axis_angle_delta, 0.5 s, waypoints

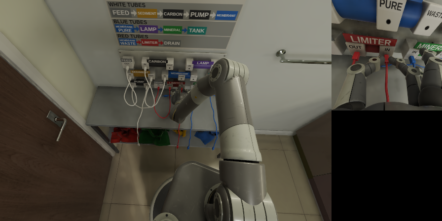R 669 331 882, 89 20 -41, 27 -96 11, 7, tips 0 -17 174, 30 94 176, 0 13 177, -30 96 175. Base. Head 22 60. Camera 0 181 1769, 47 19 -86, 37 -93 0

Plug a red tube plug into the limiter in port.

position: 0.1 0.1 0.1; rotation: 0.44 -0.78 0.44 0.7; gripper: 0.0; thumb: 0.0 1.9 -0.9; index: 0.0 0.0 0.0; middle: 0.0 -3.2 -1.8; ring: 0.0 -0.1 0.1
base: 0.0 0.0 0.0
